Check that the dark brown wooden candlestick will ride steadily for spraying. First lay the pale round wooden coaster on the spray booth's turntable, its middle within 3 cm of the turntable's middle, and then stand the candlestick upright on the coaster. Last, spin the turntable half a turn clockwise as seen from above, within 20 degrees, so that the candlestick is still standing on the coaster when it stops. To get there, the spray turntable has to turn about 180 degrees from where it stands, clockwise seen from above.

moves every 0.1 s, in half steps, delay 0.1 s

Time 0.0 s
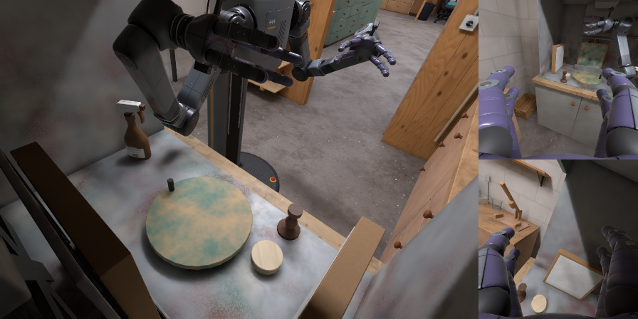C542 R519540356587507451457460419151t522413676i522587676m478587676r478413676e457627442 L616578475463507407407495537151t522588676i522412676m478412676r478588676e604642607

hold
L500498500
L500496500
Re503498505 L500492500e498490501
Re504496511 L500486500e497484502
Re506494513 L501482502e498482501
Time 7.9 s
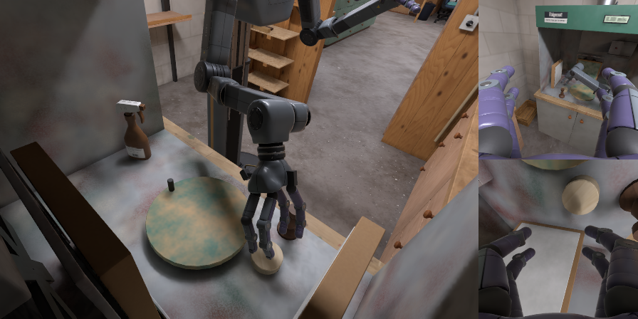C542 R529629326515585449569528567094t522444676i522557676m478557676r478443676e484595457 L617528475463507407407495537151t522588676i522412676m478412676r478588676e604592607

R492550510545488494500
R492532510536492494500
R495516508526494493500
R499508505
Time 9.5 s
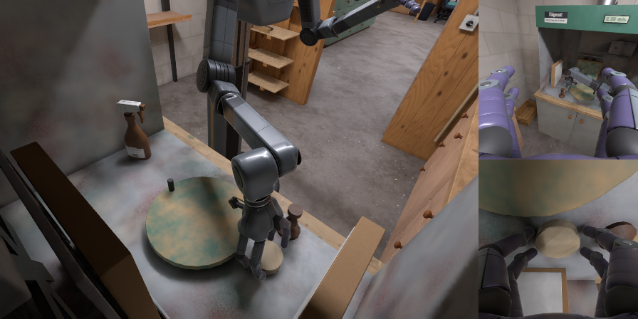C542 R528653331523596482563500578085t522448676i522552676m478552676r478448676e487590447 L617528475463507407407495537151t522588676i522412676m478412676r478588676e604592607

Rt500515498i500477497m500479497r500521497
Rt500514498i500479497m500481497r500519497
Rt500515498i500478497m500479496r500521496
hold
hold
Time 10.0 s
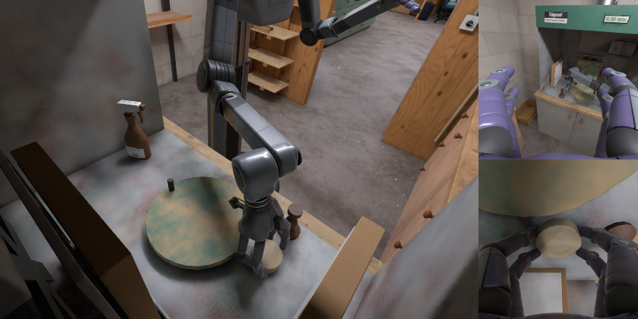C542 R528653331523596482563500578068t522457675i522544675m478543675r478457675e487590447 L617528475463507407407495537151t522588676i522412676m478412676r478588676e604592607

R500482500500500500500e504502502
R499456503e503502501
R497428502e496500498
R488416507500502500500e490498499
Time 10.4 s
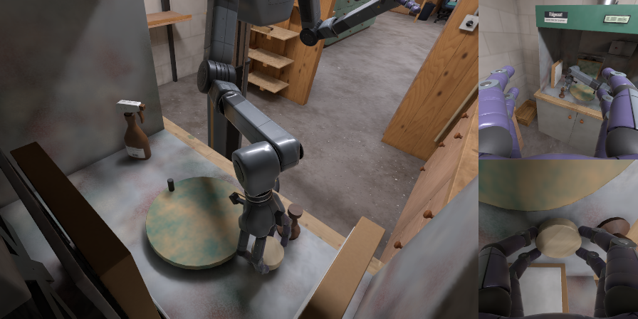C542 R528645331523596482563500578068t522457676i522544675m478543675r478456675e487590447 L617528475463507408407495537151t522588676i522412676m478412676r478588676e604592607

R469432519500510500500e485506514
R450462533501518502500e480516533
R431486544501524502500e474524550
R416496551500528500500e470526562
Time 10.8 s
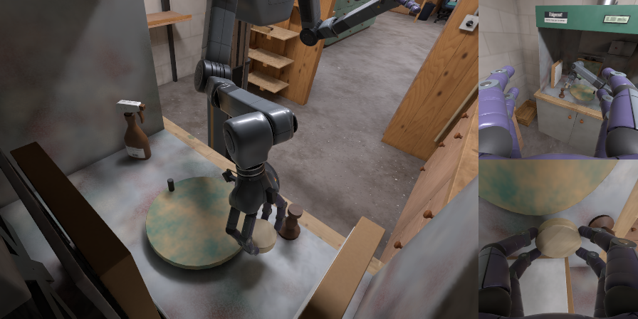C542 R515635339519596478574501568068t522457676i522544675m478543675r478456675e482593454 L617528475463507408407495537151t522588676i522412676m478412676r478588676e604592607

R410502556502530499500e471526569
R410502556502530499500e477522567
R414502554501530502500e483518564
R419504551501530502500e488514561
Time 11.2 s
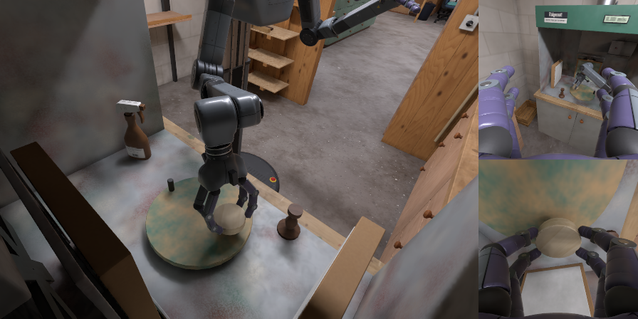C542 R498635349515596475586500551068t522457676i522544675m478543675r478456675e477598469 L616528475463507408407495537151t522588676i522412676m478412676r478588676e604592607

R429508545501526502500e492512552
R441512538500520500500e494508544
R455518527500514500500
R471522518501510502500
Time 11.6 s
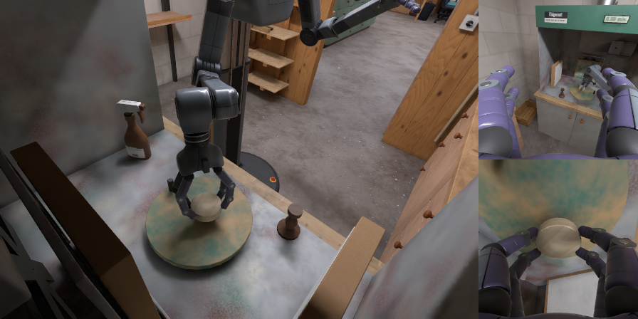C542 R484638357511595472593500537068t522457676i522544675m478543675r478456675e476600480 L616528475463507408407495537151t522588676i522412676m478412676r478588676e604592607

R485516509
hold
hold
hold
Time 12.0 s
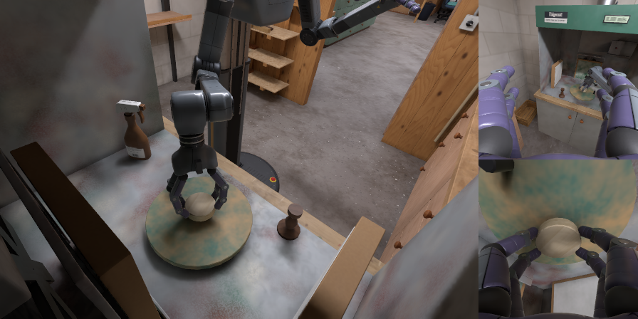C542 R482640358510596473594500535068t522457676i522544675m478543675r478456675e475601481 L617528475463507407407495537151t522588676i522412676m478412676r478588676e604592607

R501508497503500501500
R500518496504500500500
R498518497504500500500
R499514498
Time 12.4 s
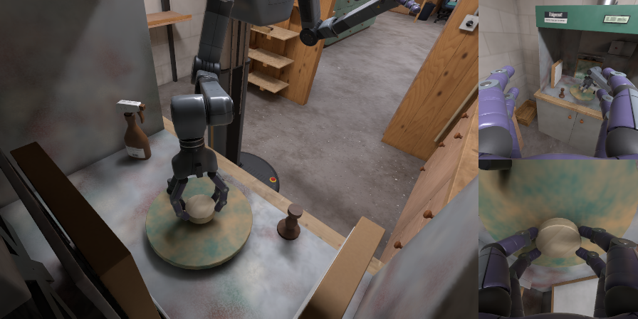C542 R482643358510596476594499535068t522457676i522544675m478543675r478456675e475600480 L617528475463507407407495537151t522588676i522412676m478412676r478588676e604592607

R500512500
R501510502t500510499i500484498m500485498r500516498
Rt500504500i500495500m500495500r500505500
Rt500499500i500501500m500501500r500499500
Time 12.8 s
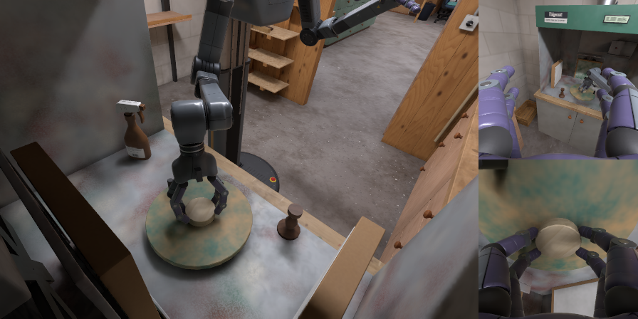C542 R482645358510596475594500535072t522455676i522546676m478545676r478455676e475600480 L617528475463507407407495537151t522588676i522412676m478412676r478588676e604592607

Rt500498500i500502500m500502500r500498500
Rt500497500i500503500m500503500r500497500
Rt500496500i500504500m500504500r500496500
Rt500492500i500509500m500509500r500492500
Ri500510500m500507500
Ri500509500
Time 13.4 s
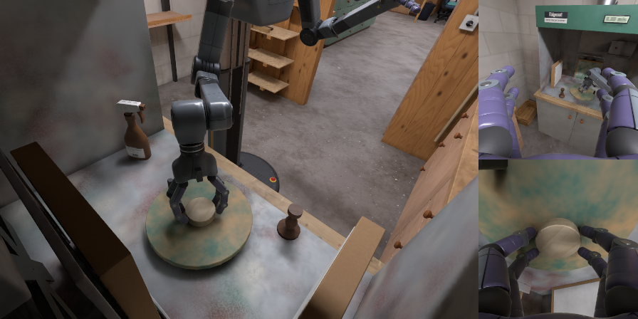C542 R482645358510596475594499535084t522448676i522552676m478551676r478449676e475600480 L617528475463507407407495537151t522588676i522412676m478412676r478588676e604592607

Ri500503500
Ri500499500
Ri500497500
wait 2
R500480500
R504458500
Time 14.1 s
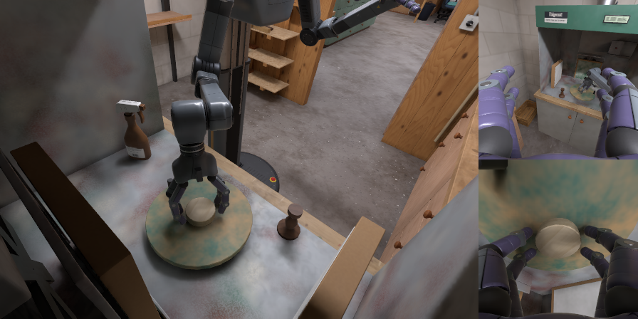C542 R482643358510596475594499535090t522446676i522555676m478553676r478446676e475600480 L617528475463507407407495537151t522588676i522412676m478412676r478588676e604592607

R522440498
R545434497t500504500i500496500m500496500r500504500e520500479
R571446494t500512500i500488500m500488500r500512500e532502479
R592466494499500498500t500512500i500488500m500488500r500512500e535502481
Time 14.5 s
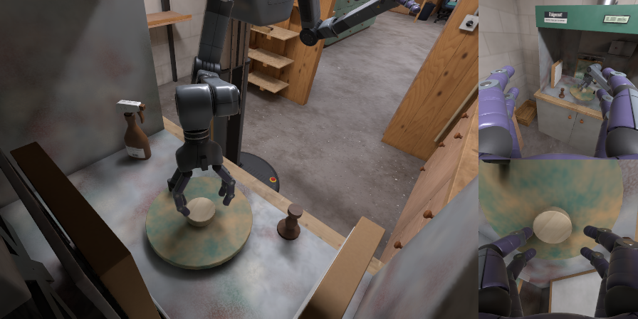C542 R489631357510596475594500535085t522448676i522552676m478551676r478448676e479600476 L616528475463507407407495537151t522588676i522412676m478412676r478588676e604592607

R600476491497500499500t500512500i500488500m500488500r500512500e536502483
R600478491t500512500i500488500m500488500r500512500e538500482
R599480494499500498500t500501500i500498500m500499500r500501500e540498481
R599482494499500498500t500505499i500492499m500493499r500507499e540498481
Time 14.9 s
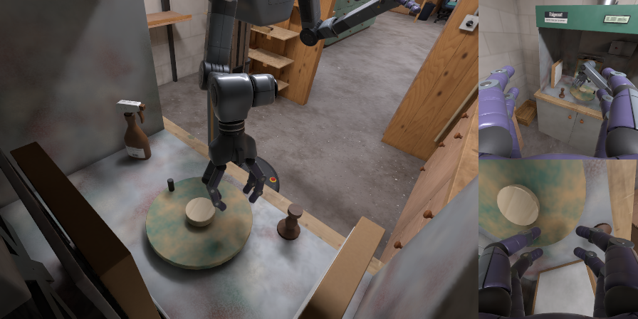C542 R511626356510596473594500535053t522465676i522537676m478536676r478463676e487600472 L617528475463507407407495537151t522588676i522412676m478412676r478588676e604592607

R601484493497498499500t500504500i500497500m500497500r500503500e541498480
R601484493496498498500i500495500m500495500r500505500
R596490493t500502500i500496500m500496500r500504500
R587494494t500508498i500487497m500488497r500512497
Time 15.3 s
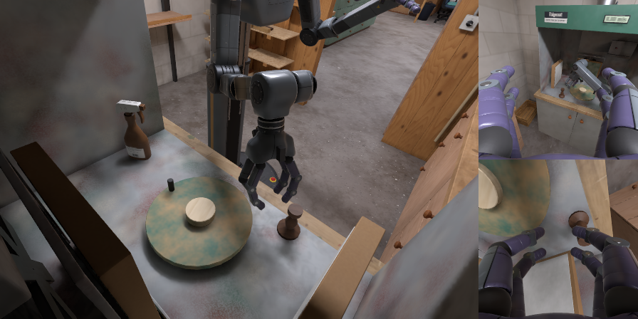C542 R536622354511595472594500535045t522468676i522532676m478532676r478468676e496599467 L617528475463507407407495537151t522588676i522412676m478412676r478588676e604592607

R565500496t499500500i500499500m500500501r500501500
R543502498t500498501m500503501
R521502499497500499500t500496501
hold
